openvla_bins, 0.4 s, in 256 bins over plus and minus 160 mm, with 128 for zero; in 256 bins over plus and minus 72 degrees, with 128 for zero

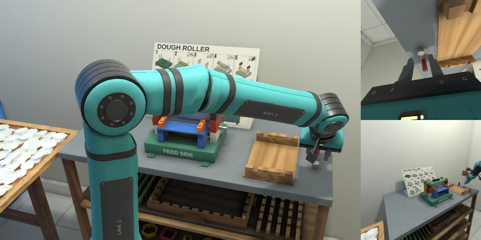R 412 105 1104, 20 54 81, -94 -13 32, 38. Base. Camera 737, -5 -86 -50

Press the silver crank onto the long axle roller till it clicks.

135 146 155 128 128 128 89 128 128 128
